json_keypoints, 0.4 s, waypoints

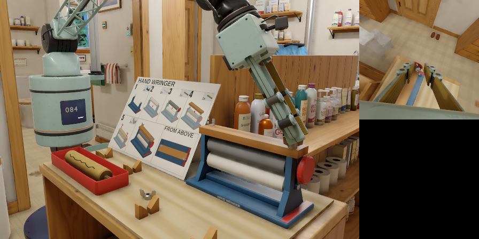R 1252 -14 211, 49 15 -86, 29 -96 0, 37. Camera 1519 -586 358, -71 67 -21, 68 73 0
{"arm": {"points": [1193.3, -32.9, 313.8, 1243.9, 12.8, 211.0, 1260.6, -41.7, 210.7]}}

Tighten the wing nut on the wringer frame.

{"arm": {"points": [1192.9, -32.0, 303.0, 1247.9, -0.8, 200.1, 1255.8, -27.7, 200.0]}}
